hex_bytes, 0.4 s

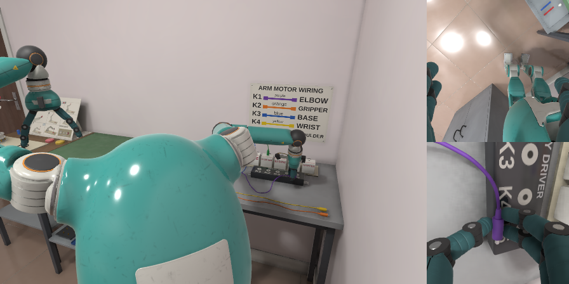R 363 587 1062, 12 93 34, 26 -36 89, 8, tips 0 -14 145, 12 11 146, -12 12 146. L -511 275 763, 0 100 0, 91 0 42, 126, tips 0 75 145, 12 -74 147, -12 -74 147. Base. Camera 1453, 0 36 93, 100 1 0

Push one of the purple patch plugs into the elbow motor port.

7FB8417497F87FA838FFF8008F978080074779F8007457A8800800800800800800000800800800800800800800800800800800800
